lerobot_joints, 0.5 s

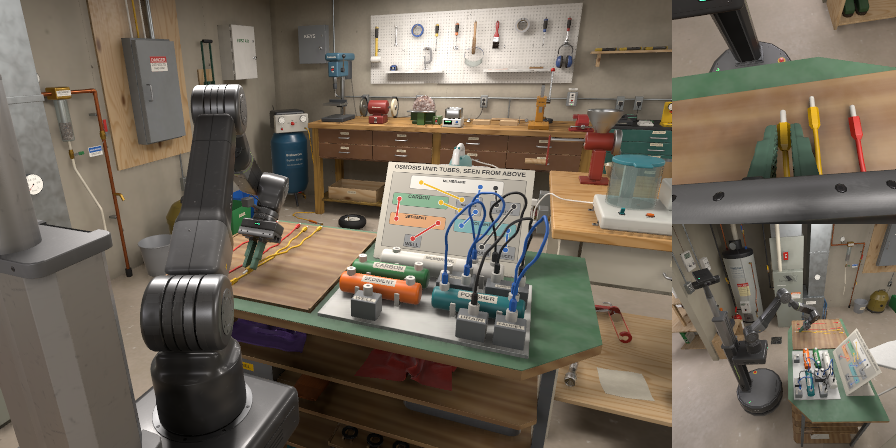R joints -23 56 64 16 95 23, 505 189 939, -63 3 -78, 5 100 -1, 13. Torso joints 496. Base. Camera -433 -467 1445, 86 37 -33, 39 -92 -2
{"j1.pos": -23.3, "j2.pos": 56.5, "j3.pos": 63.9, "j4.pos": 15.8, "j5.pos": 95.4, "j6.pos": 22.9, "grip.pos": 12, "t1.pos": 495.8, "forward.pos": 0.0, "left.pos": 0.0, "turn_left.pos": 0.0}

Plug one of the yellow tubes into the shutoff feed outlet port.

{"j1.pos": -25.7, "j2.pos": 40.0, "j3.pos": 70.9, "j4.pos": 6.3, "j5.pos": 87.9, "j6.pos": 56.2, "grip.pos": 0, "t1.pos": 495.8, "forward.pos": 0.0, "left.pos": -0.1, "turn_left.pos": 0.0}
